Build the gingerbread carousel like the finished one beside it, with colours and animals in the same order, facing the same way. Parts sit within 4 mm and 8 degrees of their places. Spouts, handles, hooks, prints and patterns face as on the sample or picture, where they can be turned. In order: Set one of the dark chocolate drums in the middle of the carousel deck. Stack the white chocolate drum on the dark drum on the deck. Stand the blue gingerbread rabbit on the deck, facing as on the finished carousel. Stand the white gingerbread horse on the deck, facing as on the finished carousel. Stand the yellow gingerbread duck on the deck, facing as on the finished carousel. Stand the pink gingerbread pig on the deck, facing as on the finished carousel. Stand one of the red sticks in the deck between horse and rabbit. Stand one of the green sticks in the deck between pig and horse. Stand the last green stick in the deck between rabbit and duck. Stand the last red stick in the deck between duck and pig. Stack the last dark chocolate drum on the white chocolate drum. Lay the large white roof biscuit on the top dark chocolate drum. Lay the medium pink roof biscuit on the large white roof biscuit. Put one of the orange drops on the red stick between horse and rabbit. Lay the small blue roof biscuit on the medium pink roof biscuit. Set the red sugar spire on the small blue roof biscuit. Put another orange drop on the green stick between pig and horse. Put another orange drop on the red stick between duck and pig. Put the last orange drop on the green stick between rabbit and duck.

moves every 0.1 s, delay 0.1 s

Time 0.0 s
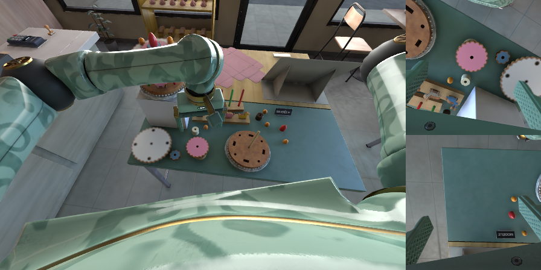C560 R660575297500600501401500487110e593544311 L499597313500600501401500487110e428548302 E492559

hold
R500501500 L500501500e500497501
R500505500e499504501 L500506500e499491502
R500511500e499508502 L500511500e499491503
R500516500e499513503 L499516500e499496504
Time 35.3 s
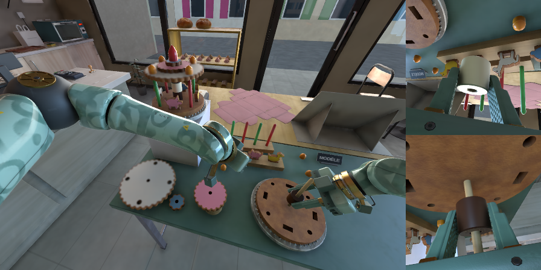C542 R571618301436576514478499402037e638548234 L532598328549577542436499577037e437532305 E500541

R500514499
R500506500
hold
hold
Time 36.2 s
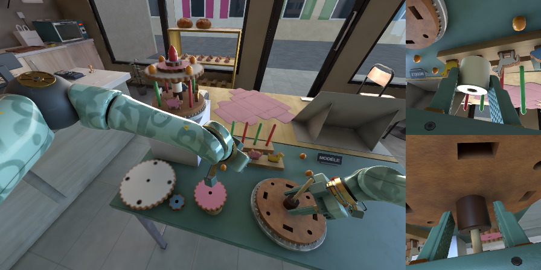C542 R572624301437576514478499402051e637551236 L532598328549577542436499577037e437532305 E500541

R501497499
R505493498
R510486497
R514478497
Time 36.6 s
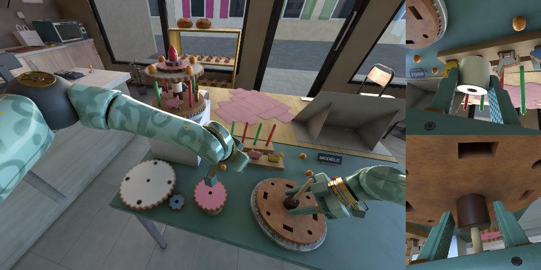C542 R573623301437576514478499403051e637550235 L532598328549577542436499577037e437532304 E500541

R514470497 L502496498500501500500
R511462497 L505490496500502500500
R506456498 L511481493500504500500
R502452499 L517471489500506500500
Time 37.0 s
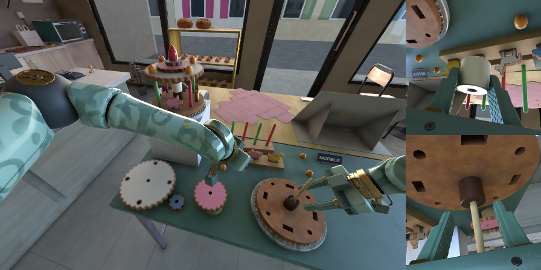C542 R578610299437576514477499403051e638544228 L533596327549577541437499578037e437531304 E500541

R500450499 L522465486500508500500
R500449500 L526465484500509499500
R499450501 L530471482500509499500
R499452503500500499500 L534480479500509500500
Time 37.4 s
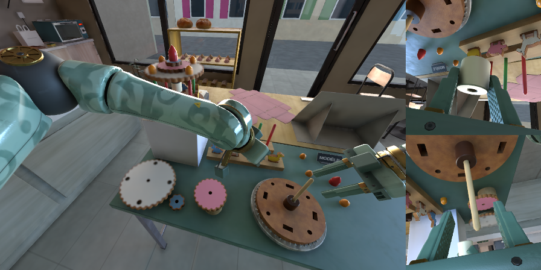C541 R579589299437576514478499403051e638540224 L542582322554577535446499584037e442523303 E500541

R499460511499500497495 L538488477500509500500
R499473522498499494500 L541495475500509500500
R499485534498499490493 L541499476500509499500
R498495544498500486500e487512563 L539500476500509499500
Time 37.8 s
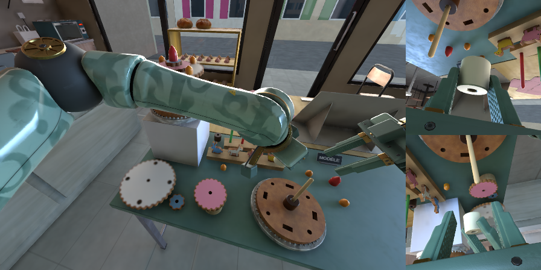C541 R579572304440579512478499402046e638542232 L558577312558577527458499591037e456521301 E500541

R498500548498500484494e481506564 L532499480501507499500
R498501547498500484500 L523499485501505499500
R498502539498500486500 L513499491500503499500
R499502528499500490500
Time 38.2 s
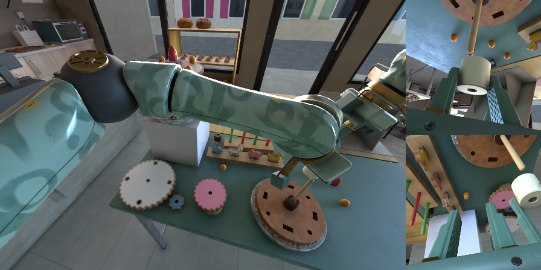C542 R579571323459591508479499402033e631545258 L572577303561577521468499595037e468524297 E500541

R500501516500500494500
R500500506 L500499499
R500500500500500499497
R500500499500500500497
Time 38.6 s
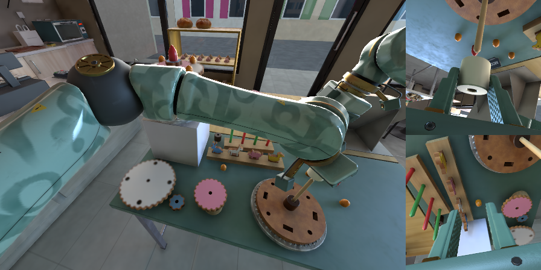C542 R579571332468595506479499402033e626544267 L574577302561576520469500595037e469525297 E500541

hold
hold
hold
L500502500
L500505499
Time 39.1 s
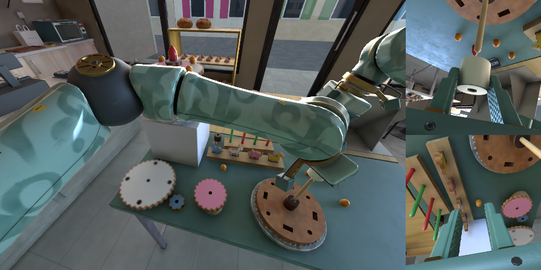C542 R579571332468595506479499402030e626544267 L574577302561576520469500595037e469525297 E500541

L500510499500500501500
L500515499
L500521499e504507500
L499527499
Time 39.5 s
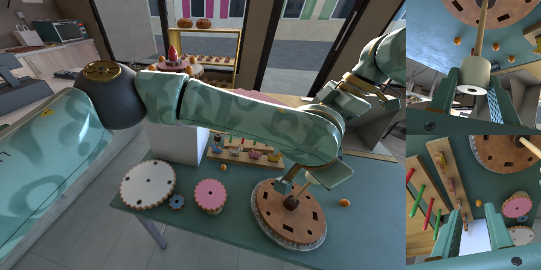C542 R579571332468595506479499402030e626544267 L574581302561577520469499595037e470527297 E500541

L499533499
L500538499
L500539500
L499537500
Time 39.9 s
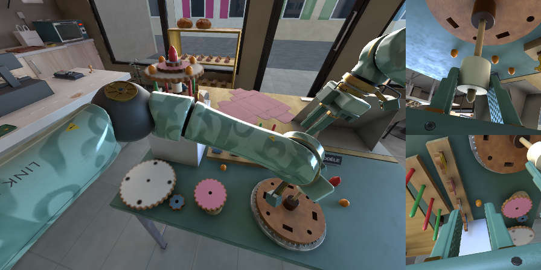C542 R579572332468595506479499402030e626544267 L574596302561577520469499595037e472534298 E500541

L499531499e501527501
L499524499e499527501
L499515500e499519500
L500507499
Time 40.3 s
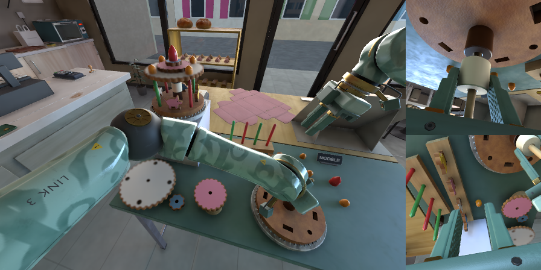C542 R579571332468595506479499402030e626544267 L574610302560577521469499595037e472546298 E500541

hold
hold
hold
L499499500500500500514
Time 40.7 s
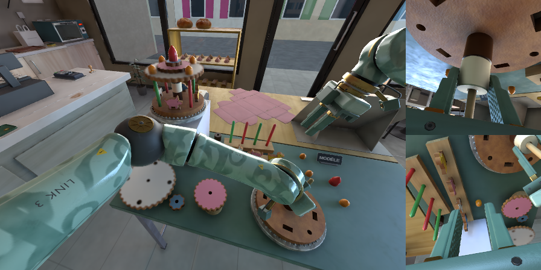C542 R579572332468594506479499402030e626544267 L574612302560577521469499595037e472548298 E500541

hold
hold
hold
L498497499
L495493498
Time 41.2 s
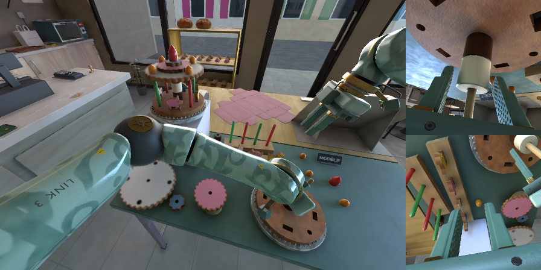C542 R579572332468594506479499402030e626544267 L574612302560577521469499595051e472548298 E500541

L490488497
L483482496500499500500
L477480497500496501500
L472484500499492502500
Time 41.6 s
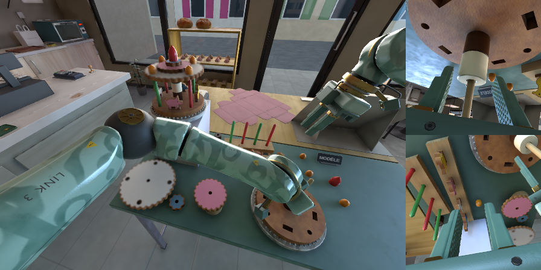C542 R579572332468594506479499402030e626544267 L569607301560577521468499595051e468544300 E500541

L467488504498488503500
L464491507498485504500
L463494509498483505497
L462495509497482505500e484479501
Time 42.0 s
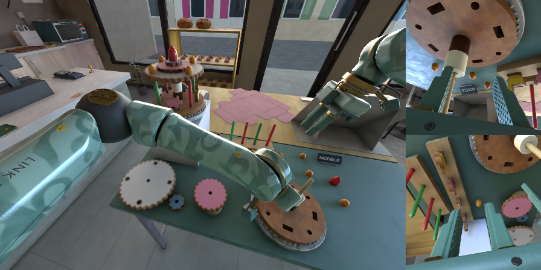C542 R579572332468594506479499402030e626544267 L556601303554579529453499588051e459537303 E500541

L461495509497482504500e484478500
L461495509497483504500
L461495509497483504500
L462494508496482504500
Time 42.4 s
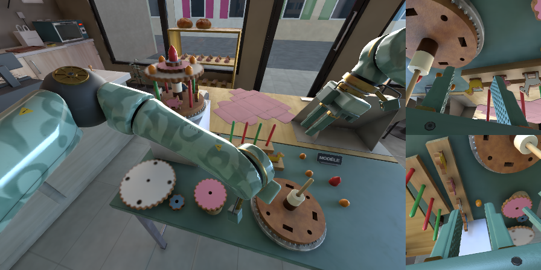C542 R579571332468594506479499402030e626544268 L540599307541583538432500573048e451529303 E500541

L462494508496482504497
L461494508496482503500
L462495508496483503500
L464495507496484503500
